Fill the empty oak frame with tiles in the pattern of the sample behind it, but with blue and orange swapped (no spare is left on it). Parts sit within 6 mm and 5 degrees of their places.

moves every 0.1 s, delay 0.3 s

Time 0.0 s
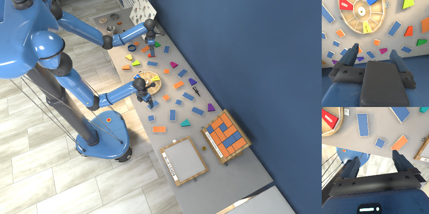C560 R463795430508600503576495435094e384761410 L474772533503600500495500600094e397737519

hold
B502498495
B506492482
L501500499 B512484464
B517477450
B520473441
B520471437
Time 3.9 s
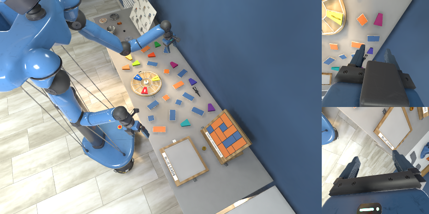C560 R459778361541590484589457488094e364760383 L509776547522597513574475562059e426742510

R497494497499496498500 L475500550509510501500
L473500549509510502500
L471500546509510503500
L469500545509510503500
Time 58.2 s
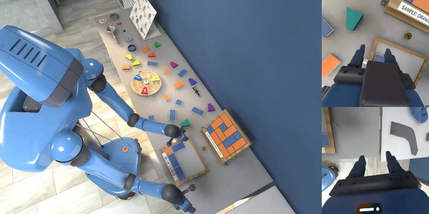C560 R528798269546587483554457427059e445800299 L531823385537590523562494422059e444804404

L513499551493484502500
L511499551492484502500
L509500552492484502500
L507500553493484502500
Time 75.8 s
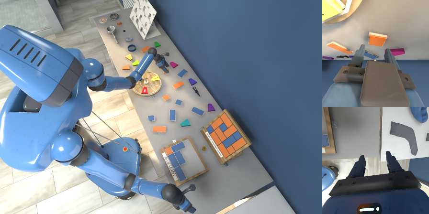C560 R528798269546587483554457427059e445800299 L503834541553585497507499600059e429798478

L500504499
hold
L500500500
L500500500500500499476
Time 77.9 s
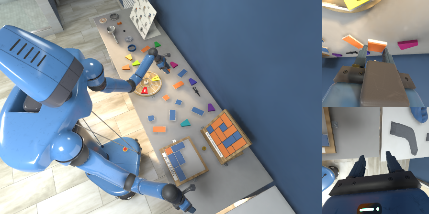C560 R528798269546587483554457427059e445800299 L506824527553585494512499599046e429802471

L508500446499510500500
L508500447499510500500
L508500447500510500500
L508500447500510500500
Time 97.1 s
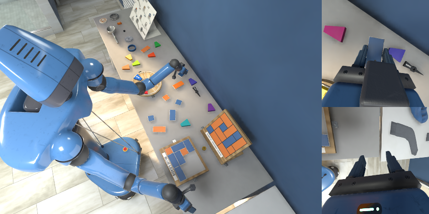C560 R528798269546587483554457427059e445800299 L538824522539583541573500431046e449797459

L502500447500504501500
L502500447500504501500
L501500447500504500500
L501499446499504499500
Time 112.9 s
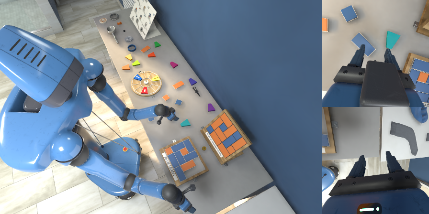C560 R528798269547587483554457427059e445800299 L513823425543586528555500417059e422817422

L487500550500497500500
L487500550501497500500
L487503548501497500500
L488507545
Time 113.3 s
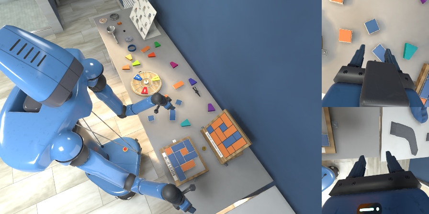C560 R528798269547587483554457427059e445800299 L507823448542586529558499418059e417818428

L490513540
L491518533
L494519520
L498517509
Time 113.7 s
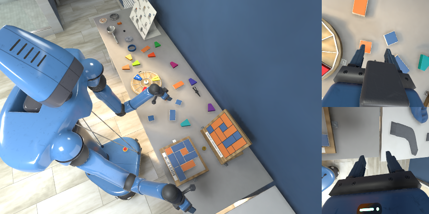C560 R528798269547587483554457427059e445800299 L502827467542586531560500420059e412819432

L499510502
L500503500500499500500
hold
hold
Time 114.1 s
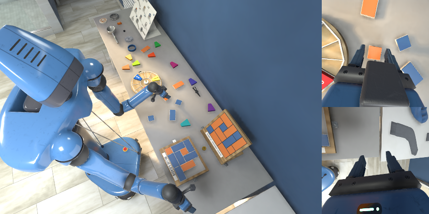C560 R528798269546587483554457427059e445800299 L500834473541586531560500420059e409820432

hold
L500504499
L501508498
L501510498
L500510499
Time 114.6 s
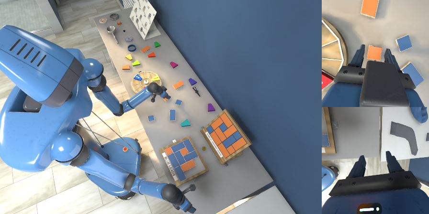C560 R528798269546587483554457427059e445800299 L500834473541586531561500420059e409820431

L500508500
L500505500
hold
hold
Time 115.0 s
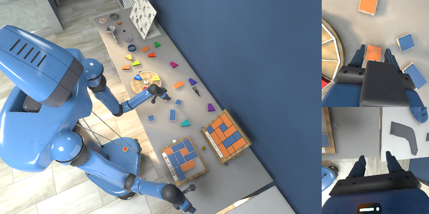C560 R528798269546587483554457427059e445800299 L501838473541586531561500420059e407820431

L499500500500500500476
hold
hold
hold
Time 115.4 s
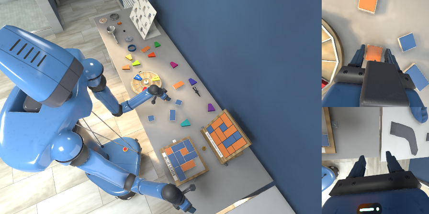C560 R528798269546587483554457427059e445800299 L501839473541586531561500420059e407820431

hold
hold
hold
hold
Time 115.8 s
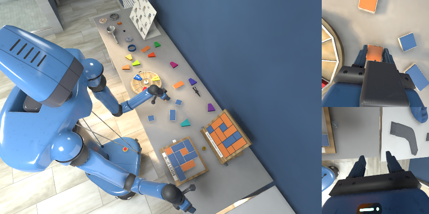C560 R528798269546587483554457427059e445800299 L501839473541586531561500420046e407820431

L500491500
L501481498
L505470488500502500500
L510465476500505500500
L515472465500510500500
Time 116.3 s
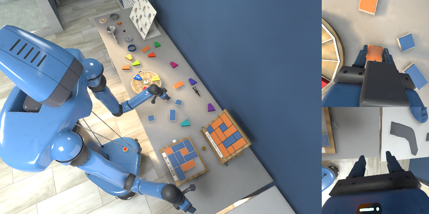C560 R528798269546587483554457427059e445800299 L501837472541586531561500420046e407820431

L518484457500515500500
L518493454500518500500
L518497455500519500500
L518499456500519500500
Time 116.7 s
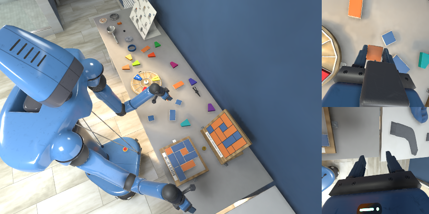C560 R528798269546587483554457427059e445800299 L507824458545586525548500412046e415819431

L518499456499519500500
L517499455499519500500
L517500455500519500500
L517500455500519500500
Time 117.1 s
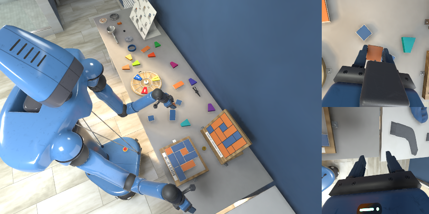C560 R528798269546587483554457427059e445800299 L515823438550586511522500402046e419818428

L516500455499519500500
L516499456499519499500
L516499456500519499500
L516499456500519500500
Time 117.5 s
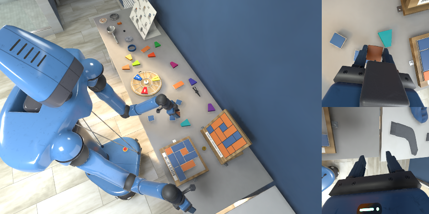C560 R528798269546587483554457427059e445800299 L522823418551586497493500400046e425816425

L516500456500519500500
L516500456499519500500
L516499456499519500500
L515499456500519500500
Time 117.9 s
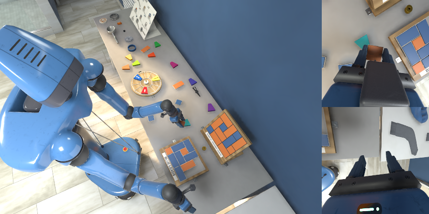C560 R528798269546587483554457427059e445800299 L529823401549586484467501405046e431814422

L515499456500519500500
L515499456500518500500
L515499456500518499500
L515499456499519499500
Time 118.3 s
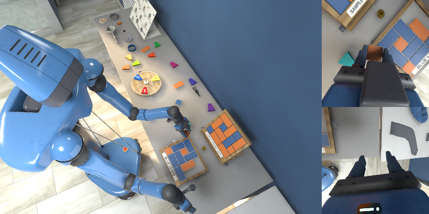C560 R528798269546587483554457427059e445800299 L536824381542586470442500419046e440809416

L515499457499519500500
L515501457500517500500
L515503457500516500500
L514508459500511500500
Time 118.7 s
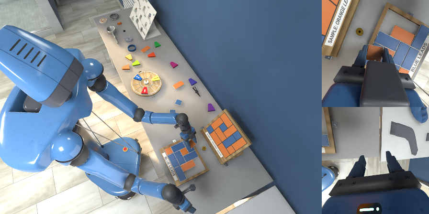C560 R528798269546587483554457427059e445800299 L543823361532586459421500439046e451800410

L513512464500506499500
L509515477500503499500
L505514490
L502510498
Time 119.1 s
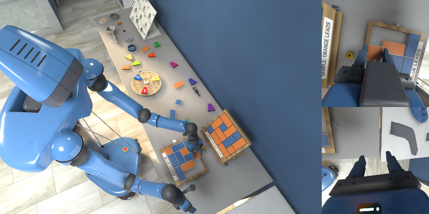C560 R528798269546587483554457427059e445800299 L549826342522586454410500456046e462787401

hold
L500500500
hold
hold
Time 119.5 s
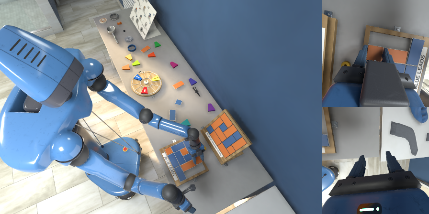C560 R528798269546587483554457427059e445800299 L551832338522586453409500458046e465781397

hold
hold
L500502500500499500500
L500505499500499501500
L500506499500499501500
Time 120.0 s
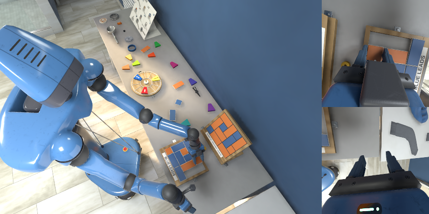C560 R528798269546587483554457427059e445800299 L551832337522586453409500458046e465781397

L500506500
L499505500
L499503500500500500513
hold
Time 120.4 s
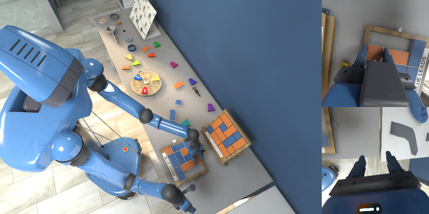C560 R528798269546587483554457427059e445800299 L551834337522586454410500456046e465780397

hold
hold
hold
hold
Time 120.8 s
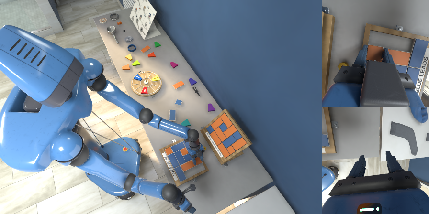C560 R528798269547587483554457427059e445800299 L551835337522586454410500456046e465781397

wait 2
L500497500
L500495500500500500460
L502495498500500500460
L503498496500500500460
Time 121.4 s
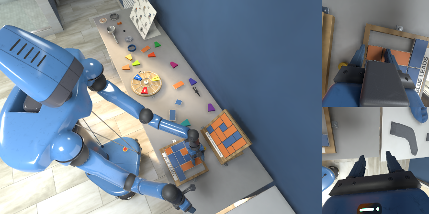C560 R528798269546587483554457427059e445800299 L551835337522586454410500456059e465781397

hold
hold
L500499500500500499460
L500500500500500500471
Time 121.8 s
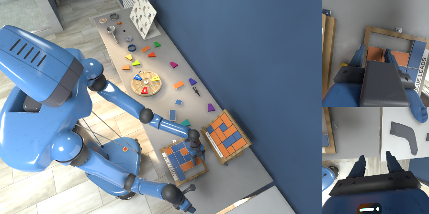C560 R528798269546587483554457427059e445800299 L552834336522586454410499456051e466779396

L500501500
L500502500
L500503500
hold
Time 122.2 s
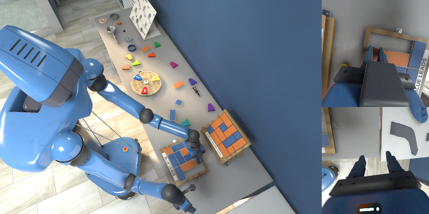C560 R528798269546587483554457427059e445800299 L552834336522586454410500456019e466779396

hold
hold
hold
hold
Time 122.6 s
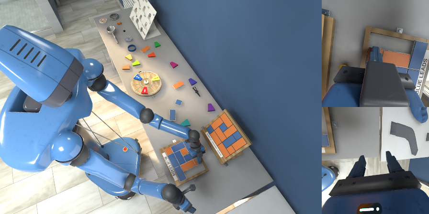C560 R528798269546587483554457427059e445800299 L552835336522586454410499456000e466778396

L499500500
L499502500
L500503500
L500503500
hold
L500503500500500500500
hold
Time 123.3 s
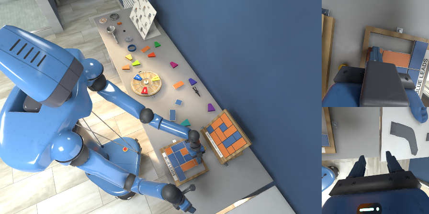C560 R528798269547587483554457427059e445800299 L552835336522586454410500456000e466778396

L500504501
L499504502
L499503502
L499503502
